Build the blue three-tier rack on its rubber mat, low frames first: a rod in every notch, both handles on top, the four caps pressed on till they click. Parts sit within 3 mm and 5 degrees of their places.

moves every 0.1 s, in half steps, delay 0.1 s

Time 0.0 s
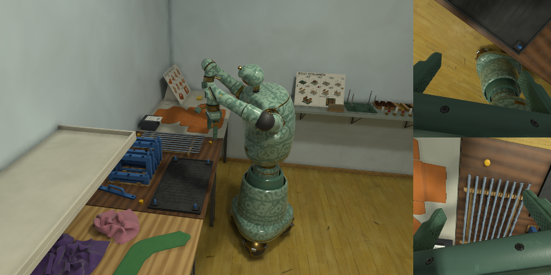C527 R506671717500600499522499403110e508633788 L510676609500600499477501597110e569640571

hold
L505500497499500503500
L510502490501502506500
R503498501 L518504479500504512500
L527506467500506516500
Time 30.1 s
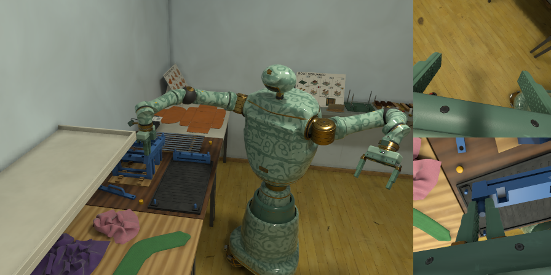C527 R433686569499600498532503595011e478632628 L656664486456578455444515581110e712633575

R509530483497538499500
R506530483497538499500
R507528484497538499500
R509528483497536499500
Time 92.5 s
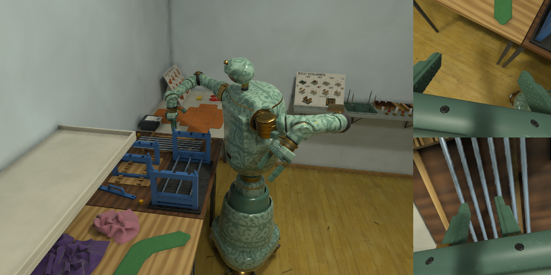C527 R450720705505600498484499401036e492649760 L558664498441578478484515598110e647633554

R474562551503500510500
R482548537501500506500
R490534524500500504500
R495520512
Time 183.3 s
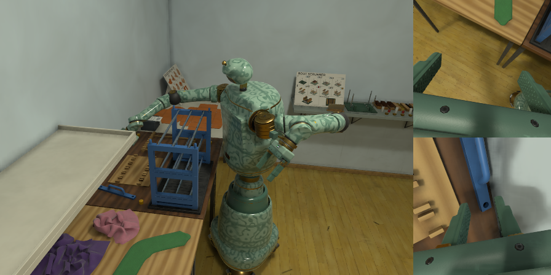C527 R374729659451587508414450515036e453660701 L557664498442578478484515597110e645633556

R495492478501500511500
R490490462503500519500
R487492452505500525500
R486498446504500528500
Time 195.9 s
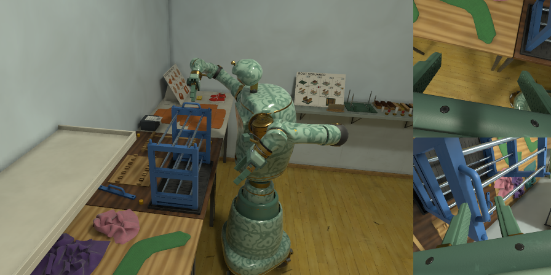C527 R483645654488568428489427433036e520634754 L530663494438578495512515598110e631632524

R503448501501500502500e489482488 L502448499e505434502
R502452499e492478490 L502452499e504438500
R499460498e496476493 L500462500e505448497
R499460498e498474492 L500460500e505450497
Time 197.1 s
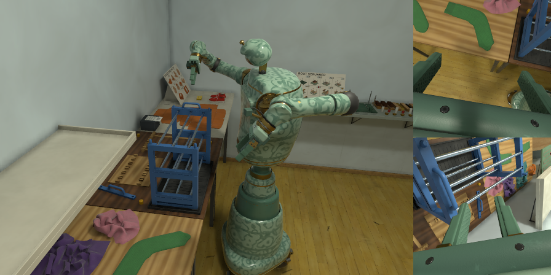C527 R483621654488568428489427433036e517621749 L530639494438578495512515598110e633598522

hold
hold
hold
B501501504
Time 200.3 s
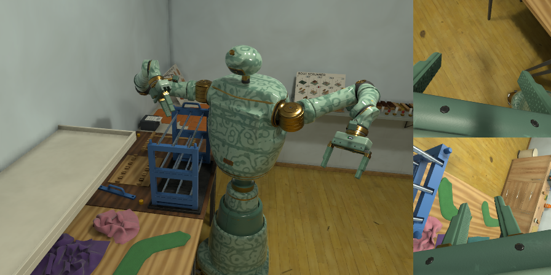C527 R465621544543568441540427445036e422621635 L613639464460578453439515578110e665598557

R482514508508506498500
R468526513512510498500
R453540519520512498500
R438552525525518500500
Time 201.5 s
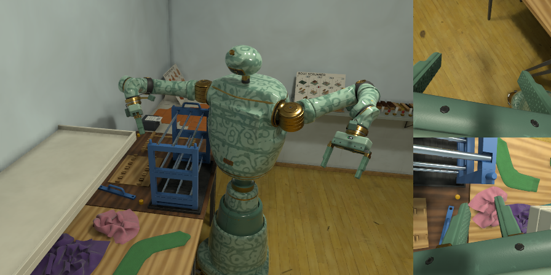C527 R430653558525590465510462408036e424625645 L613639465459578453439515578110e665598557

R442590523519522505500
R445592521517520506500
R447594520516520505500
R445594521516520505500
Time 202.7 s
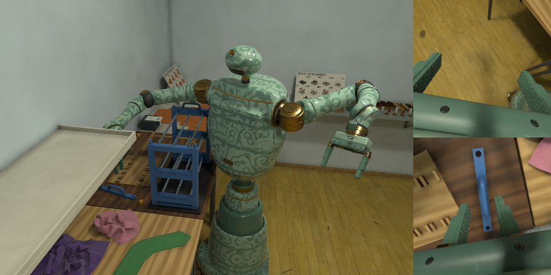C527 R394714572504600494468496405036e424640638 L612639465460578453439515578110e665598557

R467570511508514507500
R479550507
R489532501502504503500
R496516500
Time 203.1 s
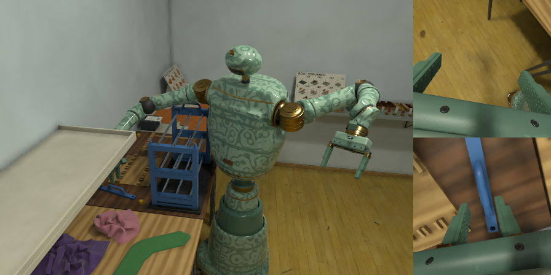C527 R388727574501600500461500408036e425647631 L612639464460578453439515578110e665598557

hold
hold
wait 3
R501498497
hold
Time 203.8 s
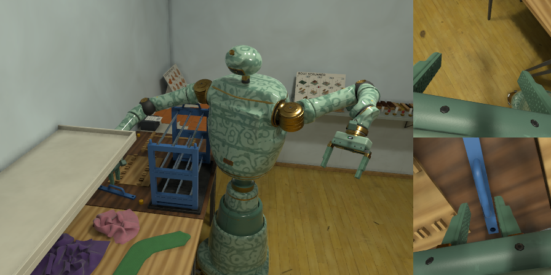C527 R387728574500600500460500408036e425648630 L612639464460578453439515578110e665598557

hold
hold
Re496490497
Re494478494
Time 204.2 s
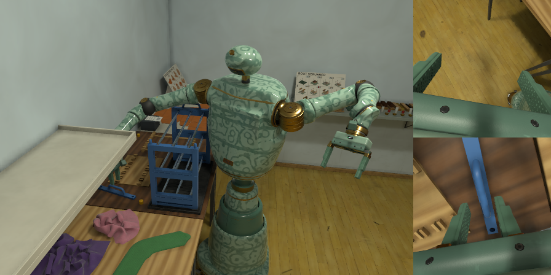C527 R387728574500600500460500408036e425648630 L612639464460578453439515578110e665598557

Re493472492
Re492472490
Re493472488
Re495470487
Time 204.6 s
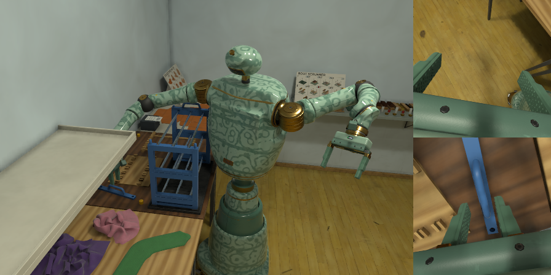C527 R387728574500600500460500408036e424643628 L612639465459578453439515578110e665598557

Re495472487
Re496472484
hold
hold
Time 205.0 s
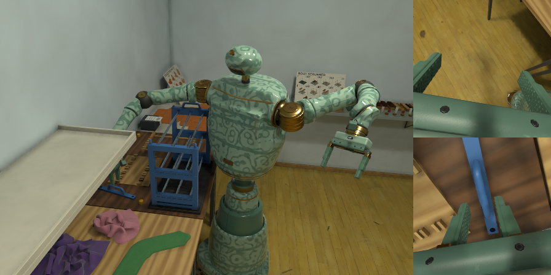C527 R387728573500600500460500408036e423636625 L613639464460578452439515577110e665598557

hold
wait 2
R500506500
R500514500
R501522497
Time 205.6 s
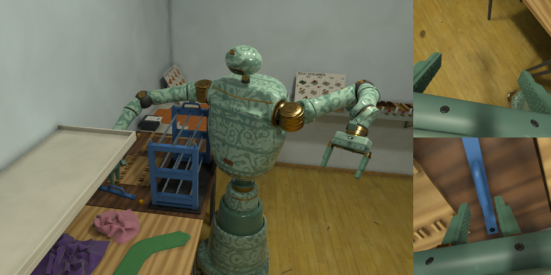C527 R387729574500600500460500408036e423636625 L612639464459578453439515578110e665598557

R501530497498500501500
R501534497
R500532500
R500524500
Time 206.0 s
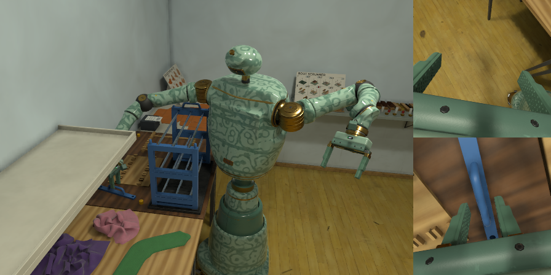C527 R387735573500600499460499408036e423640622 L612639464460578453439515578110e665598557

R500516500
R500506500
hold
hold
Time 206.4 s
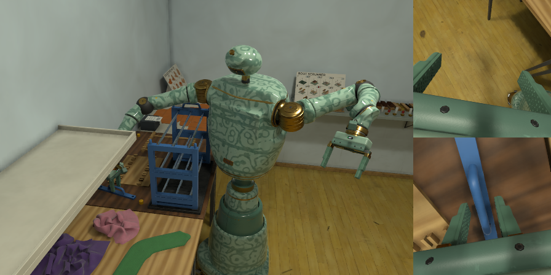C527 R387739573500600499460499408036e424643621 L612639464460578453439515578110e665598557

R500498500500500500464
hold
R500500500
hold
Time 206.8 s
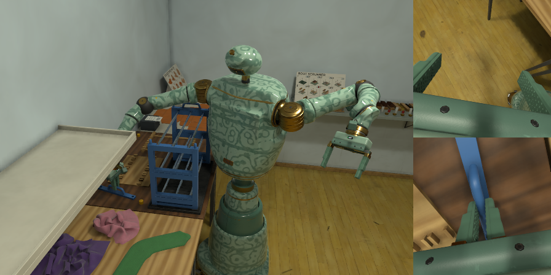C527 R387739573500600499460499408011e424643621 L612639464460578453439515578110e665598557

R501498502
R501488502
R500472500
R505448497
R510428497
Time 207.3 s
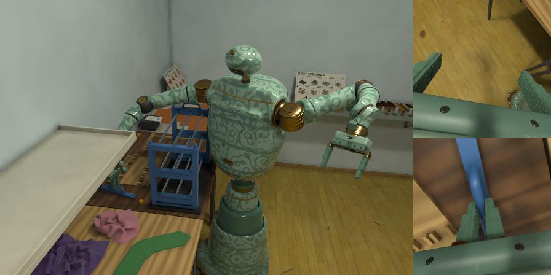C527 R387736573499600499460499408011e424641622 L612639464460578453439515578110e665598557

R514410497
R519396494502498499500
R523392492
R523392492502498499500
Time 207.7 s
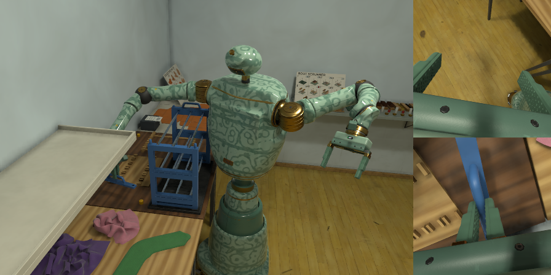C527 R390718572499600499461499408011e422630629 L612639465460578452439515578110e665598557

R523390492
R525390491502498499500
R525390491e505446513
R525390491499498498500e509446511
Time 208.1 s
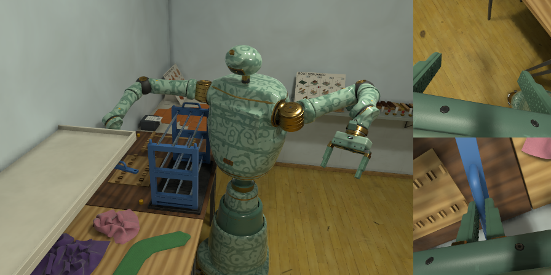C527 R396692570499600499462499408011e423616636 L612639465460578452439515577110e665598557

R525392491499496498500
R525392491
R525390491502498499500
R526390490502498499500
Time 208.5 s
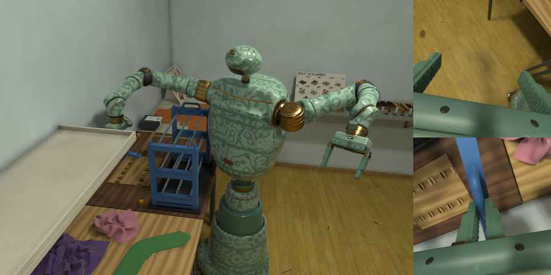C527 R400672568499600498464498407011e424609637 L612639464459578453439515578110e665598557

R530394488502498499500
R536400487502496499500
R551416481502494499500
R567434477500494500500
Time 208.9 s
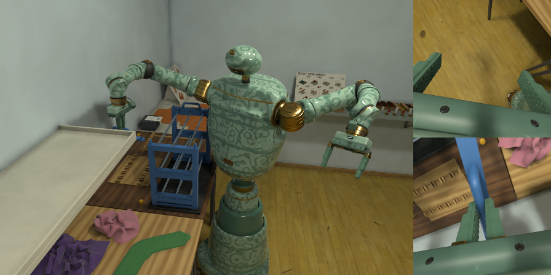C527 R407650566500600499465499406011e427599636 L612639464460578452439515577110e665598557

R582454471500492500500
R593472466499492498500
R600484465499492498500
R603492463499490498500
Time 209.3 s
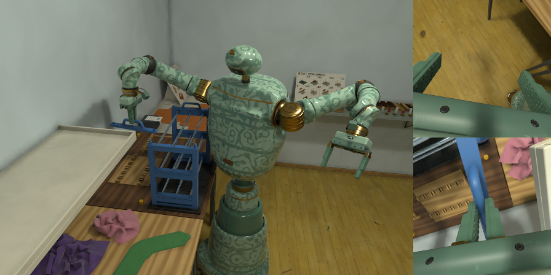C527 R426639559499600499471499404011e429592631 L613639465460578453439515577110e665598557

R605498462499490498500
R608502463501490497500
R601508464499490498500
R597514465499490498500e512490443
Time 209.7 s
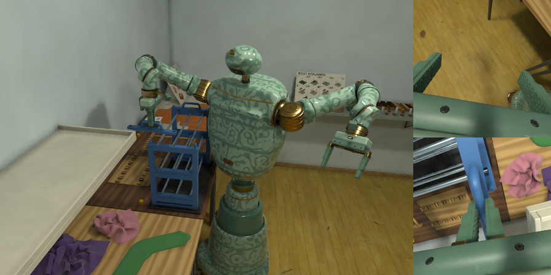C527 R449638551500600499478499402011e430590620 L612639464460578453439515577110e665598557

R580518472499492498500
R564522479499494498500
R541522487
R519518494499498498500
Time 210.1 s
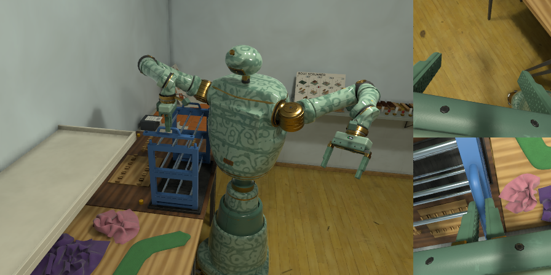C527 R463642546500600499483499401011e432589612 L613639464460578453439515578110e665598557

R507510496
R502504499
hold
hold
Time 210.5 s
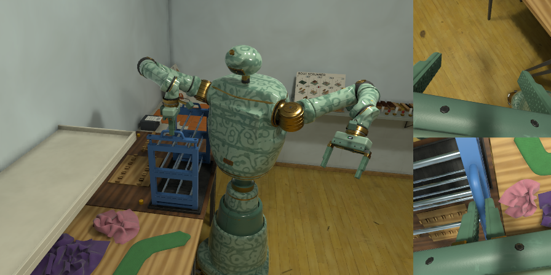C527 R466645545500600499484499401011e432590610 L612639464460578453439515578110e665598557

R500502500
R501506502
R501514502498500501500
R501520502
R501524502
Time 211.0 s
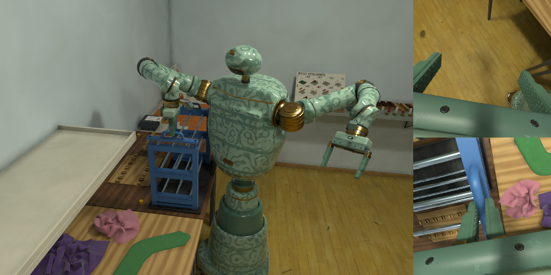C527 R466646545500600498484498401011e432591610 L613639464459578453439515578110e665598557

R501526502
R500520500
R500514500
hold
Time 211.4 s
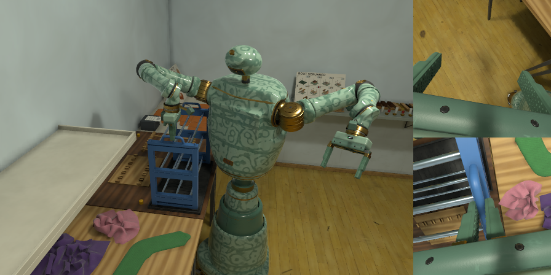C527 R466652545500600498484498401011e431594609 L612639464459578453439515578110e665598557

R501502502
hold
hold
R500502500
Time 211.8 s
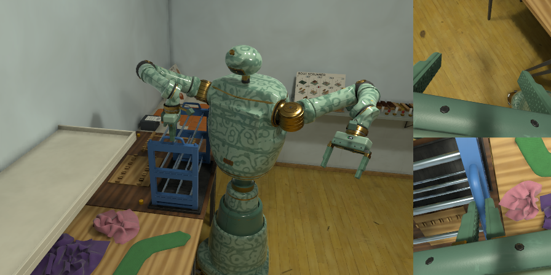C527 R466652545500600498484498401011e430594609 L612639465460578453439515578110e665598557

hold
hold
R500502500500500500531
hold
